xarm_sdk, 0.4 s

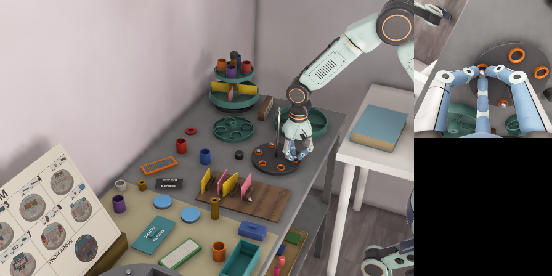R 427 -35 39, 0 0 -100, 100 0 0, 12, tips 0 -16 146, 12 7 146, -11 6 146. Base. Camera 232 1248 1025, 30 -76 -58, -94 -35 -3
arm.set_servo_cartesian([427.1, -35.4, 39.3, -179.8, 0.2, 89.9])
arm.set_gripper_position(73)
arm.move_thumb(0.0, -15.6, 146.1)
arm.move_index(12.4, 6.8, 146.5)
arm.move_middle(-11.0, 5.9, 146.4)
base.move(0.0, 0.0, 0.0)

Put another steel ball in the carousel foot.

arm.set_servo_cartesian([426.2, -31.5, 63.9, -179.9, 0.2, 90.1])
arm.set_gripper_position(162)
arm.move_thumb(0.0, -21.8, 146.1)
arm.move_index(17.6, 9.8, 146.5)
arm.move_middle(-19.0, 10.6, 146.5)
